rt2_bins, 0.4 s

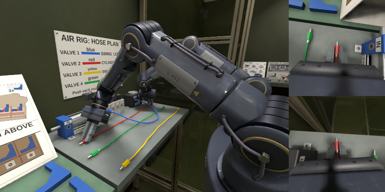R 610 -321 16, 9 -59 -80, -99 -15 0, 13. L 593 223 16, -2 59 -81, 100 4 0, 14. Base. Camera 140 531 320, 50 -83 -26, -85 -52 1

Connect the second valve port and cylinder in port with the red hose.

0 127 133 144 128 129 146 254 127 129 142 128 129 110 254 128 128 128
